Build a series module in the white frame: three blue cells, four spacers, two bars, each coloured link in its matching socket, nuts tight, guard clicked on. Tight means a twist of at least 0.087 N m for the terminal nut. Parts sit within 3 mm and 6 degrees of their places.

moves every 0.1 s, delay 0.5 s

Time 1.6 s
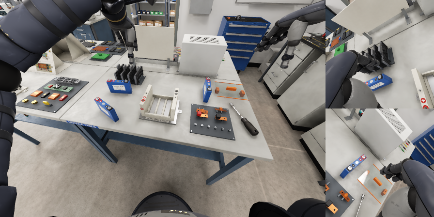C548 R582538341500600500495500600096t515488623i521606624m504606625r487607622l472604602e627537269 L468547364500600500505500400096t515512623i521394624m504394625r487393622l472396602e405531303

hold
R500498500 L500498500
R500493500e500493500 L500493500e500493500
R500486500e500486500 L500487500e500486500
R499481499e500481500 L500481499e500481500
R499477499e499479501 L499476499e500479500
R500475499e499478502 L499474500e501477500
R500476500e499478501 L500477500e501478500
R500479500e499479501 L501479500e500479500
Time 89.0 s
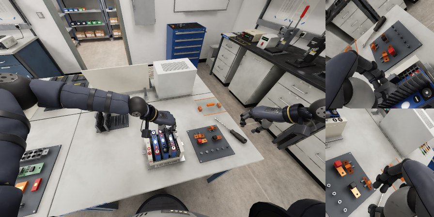C548 R592607319500600500439500579027t515526624i524568625m506568625r490540566l479539560e634559227 L502623323505600503402505480007t514464624i523442625m506442626r490457556l478458551e403547305

hold
L500501500
hold
Lt500487496i499506498m500508496
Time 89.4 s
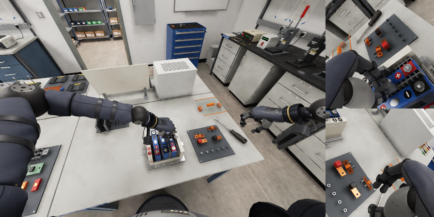C548 R592607319500600500439500579027t515526624i524568625m506568625r490540566l479539560e634559226 L502634323505600503402505480007t514464624i523442625m506442626r490457556l478458551e404554306

L500500500t500496499i500502499m500503499
Lt500501500i500499500m500499500
Lt500502500i500498500m500498500
L500499500t500503500i500497500m500497500
L499493500t500504500i500496500m500496500e499492500
L498486500m500496499r500502504l500502504e497489499
L494484503t501502499r500501504l500501503e493486498
L486484507500499500500r500502507l501502506e489485494
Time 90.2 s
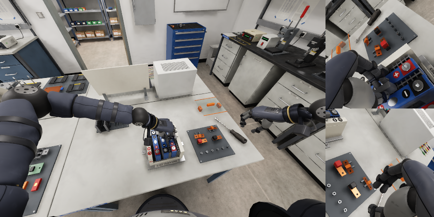C548 R592607319500600500439500579027t515526624i524568625m506568625r490540566l479539560e634559227 L502636323505600503402505480009t514466625i524441625m506442626r490457556l478458551e405556306

L470488512t501500500e477486487
L457493518r500501505l500500503
L449497522r500500502l500500502
L446498524499500500500r500500502l500500502
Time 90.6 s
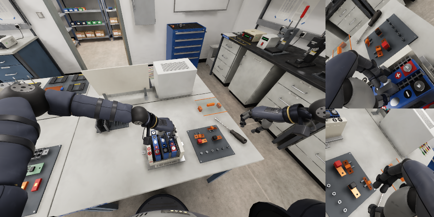C548 R592607319500600500439500579027t515526624i524568625m506568625r490540566l479539560e634559226 L502633323505600503402505480017t514470625i523437625m506438626r490458557l478459552e404553306

L445499524
L446500524e475509477
L447500524500500501500
L447499524
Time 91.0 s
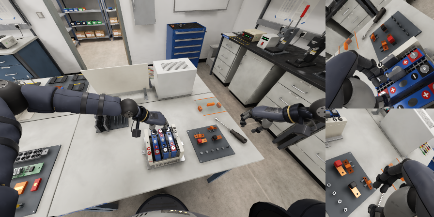C548 R592607319500600500439500579027t515526624i524568625m506568625r490540566l479539560e634559226 L490627328505600503402505479019t515470624i523437625m506436625r490460564l479461558e394547301

L446499524499500501500
L445499524e493505491
L445500524e496504494
L446500524500499501500e499504499
